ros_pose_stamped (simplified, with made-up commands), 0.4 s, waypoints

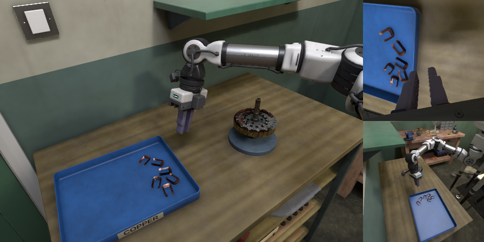R 740 155 101, -16 25 -95, 51 -80 -30, 17. Base. Camera 202 284 522, 79 -18 -58, -26 -97 -5
pose: {position: {x: 0.7403, y: 0.1550, z: 0.1012}, orientation: {x: -0.949, y: -0.276, z: 0.041, w: 0.146}}
gripper: {position: 0.0166}
base: {forward: 0.0000, left: 0.0000, turn_left: 0.000}

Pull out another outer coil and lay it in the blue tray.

pose: {position: {x: 0.7227, y: -0.0037, z: 0.1252}, orientation: {x: -0.997, y: -0.073, z: 0.006, w: 0.022}}
base: {forward: -0.0001, left: 0.0000, turn_left: 0.000}
